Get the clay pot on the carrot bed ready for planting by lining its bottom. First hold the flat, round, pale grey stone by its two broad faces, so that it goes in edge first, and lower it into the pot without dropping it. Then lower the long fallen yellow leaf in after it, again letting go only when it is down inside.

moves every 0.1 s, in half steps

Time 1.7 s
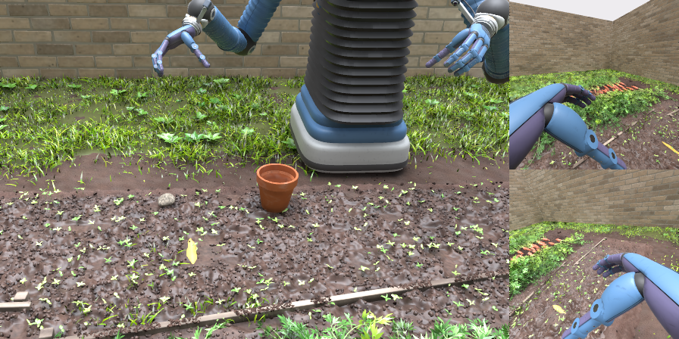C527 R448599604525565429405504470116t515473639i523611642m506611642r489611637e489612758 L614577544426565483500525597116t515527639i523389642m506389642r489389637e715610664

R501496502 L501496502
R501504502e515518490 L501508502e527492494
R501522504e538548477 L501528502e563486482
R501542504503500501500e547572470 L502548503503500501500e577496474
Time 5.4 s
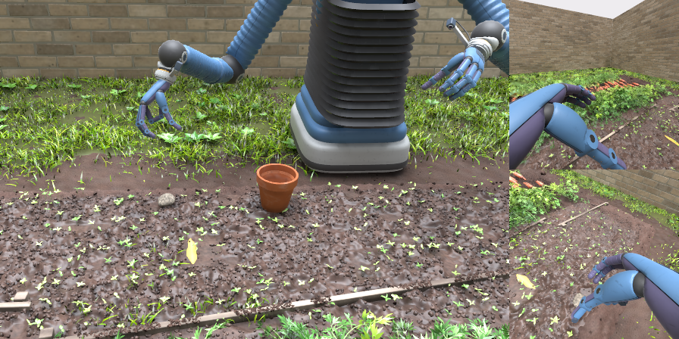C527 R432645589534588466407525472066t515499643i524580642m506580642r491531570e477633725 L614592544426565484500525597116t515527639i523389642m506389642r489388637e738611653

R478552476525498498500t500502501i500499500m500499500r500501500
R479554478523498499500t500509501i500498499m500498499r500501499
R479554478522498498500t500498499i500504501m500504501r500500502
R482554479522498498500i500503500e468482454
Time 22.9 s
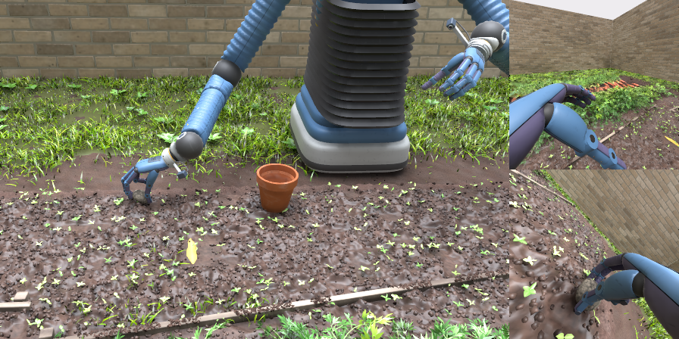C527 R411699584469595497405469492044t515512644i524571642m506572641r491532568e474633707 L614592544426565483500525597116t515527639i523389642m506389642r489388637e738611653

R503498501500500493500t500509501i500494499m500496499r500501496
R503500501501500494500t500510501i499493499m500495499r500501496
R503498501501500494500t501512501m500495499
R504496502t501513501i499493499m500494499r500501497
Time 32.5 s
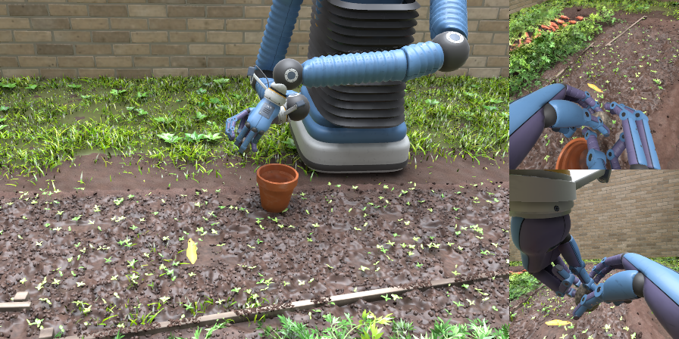C527 R493646575462550422411457516060t515504643i524579643m506578642r491534565e512645732 L492645576464585539533473590023t515474645i524441642m506432642r491464557e641582601

Rr500498506
Rr500498504
Rr500499503
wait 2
R499496503
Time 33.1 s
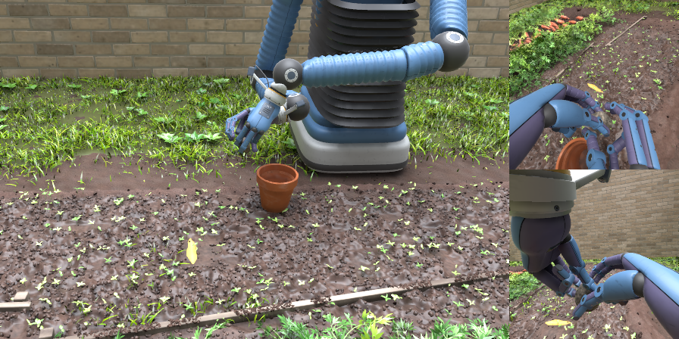C527 R493646575462550422411457516060t515504643i524579643m506579642r491532570e512645732 L492645576464585539533473590023t515474645i524441642m506432642r491464557e641582601

R499498503 L500494500
R500500504 L501490497
R498506508 L505482490
R494510513 L508474483
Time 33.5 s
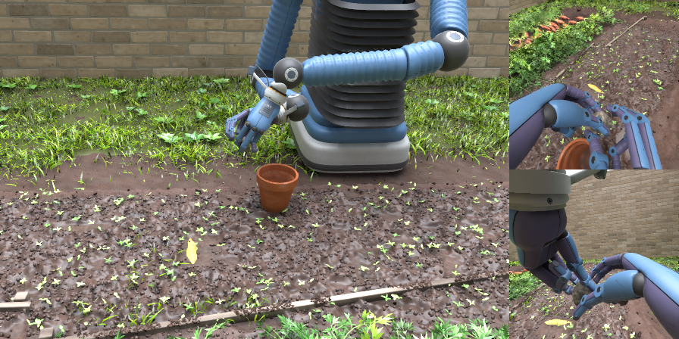C527 R493647576462550422411457516060t515504643i524579643m506579642r491532571e512645733 L492643575464585539533473590023t515474645i524441642m506432642r491464557e641581601

R491514515501498502500 L512466478
R486514519506494501500 L513462475498502501500
R473510517513488501500 L515464476496506500500
R462506515518482503500e429470526 L518466479492510498500
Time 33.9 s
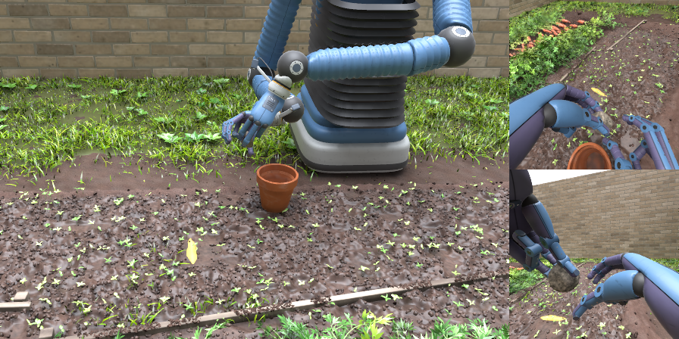C527 R489650579465553423411456510060t515504643i524579643m506579642r491532571e507643738 L495637570464585538535474590023t515474645i524441642m506432642r491464557e643577598

R455504512524476504500e406460524 L526470486487514499500
R450500508528474503500e393452518 L533478496485520498500
R448500504530474502500e389446512 L538490504483522496500i498509497m500508498
R446500501528474503500e385440502 L539494509482522497500
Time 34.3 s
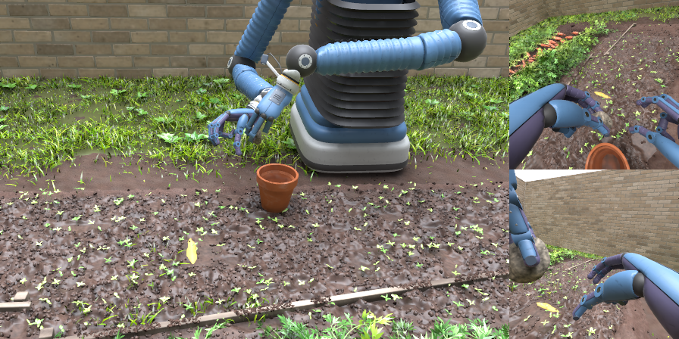C527 R480653581477567430412454485060t515504643i524579643m506579642r491532571e485633743 L502633568471590533546483587023t515474645i524441642m506432642r491464557e650572595

R446500497528472503500e383434494 L537502514483522499500
R448502493530472502500e381426484 L539510516483522499500
R449498487528474503500e382420471 L535510518483522499500e533506500
R452498483528474503500e385412461 L535512521482522497500e531522508
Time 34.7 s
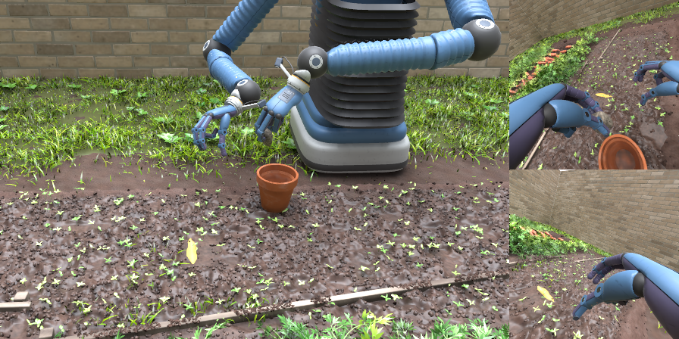C527 R469654580489580441419458458060t515504643i524579643m506579642r491532571e460617740 L510636570476594525559494580023t515474645i524441642m506432643r491464557e659572594

R451502479528474503500e389408452 L531520523483524496500e530540517
R452498473528472503500e394404442 L528520522485522498500e527532513
R453498471530472502500e400398433 L526522522483522499500
R456498469530474502500e408394423 L525524520482522497500
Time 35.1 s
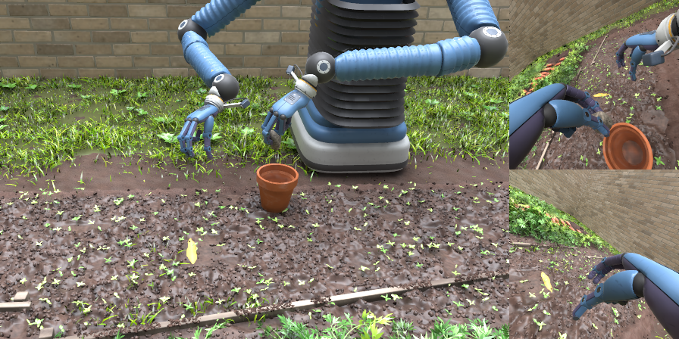C527 R459656576497591458431468435060t515504643i524579643m506579642r491532571e438596729 L516641574482597516572502570023t515474645i524441642m506433643r491464557e666577596

R459498465528474503500 L519528523482522497500
R462498463528472503500 L517530523483522499500
R463498460528472503500 L514532522483522499500
R464498459531474504500 L512532519482522497500
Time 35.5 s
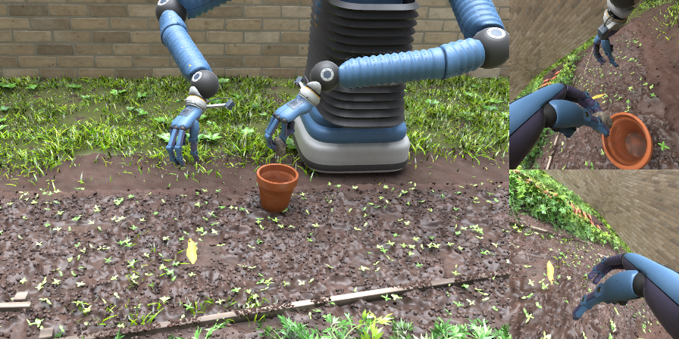C527 R451658568501598478447482417060t515504643i524579643m506579642r491532571e422574711 L520649578485599506582509556023t515474645i524441642m506433643r491464557e669578596

R467496459528474503500 L507534519482522497500
R470494460525476503500 L505530518485520498500
R476496470520482502500 L502522515490516499500
R487494480513488501500 L501514509493510500500
